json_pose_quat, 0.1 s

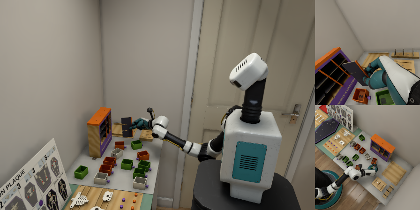R 627 -383 132, 81 34 -48, 38 -93 -3, 0, tips 15 39 124, 24 52 125, 6 52 125, -10 40 58, -22 41 53. Base. Camera 134 800 831, 25 -89 -39, -96 -29 5
{"arm": {"position": [0.627, -0.383, 0.132], "rotation": [0.109, -0.846, -0.159, -0.496], "gripper": 0.000, "thumb": [0.015, 0.039, 0.124], "index": [0.024, 0.052, 0.125], "middle": [0.006, 0.052, 0.125], "ring": [-0.010, 0.040, 0.058], "little": [-0.022, 0.041, 0.053]}, "base": [0.000, 0.000, 0.000]}

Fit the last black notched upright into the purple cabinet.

{"arm": {"position": [0.652, -0.329, 0.136], "rotation": [0.130, -0.835, -0.202, -0.495], "thumb": [0.016, 0.050, 0.120], "index": [0.022, 0.046, 0.123], "middle": [0.005, 0.046, 0.122], "ring": [-0.010, 0.041, 0.057], "little": [-0.022, 0.042, 0.051]}}
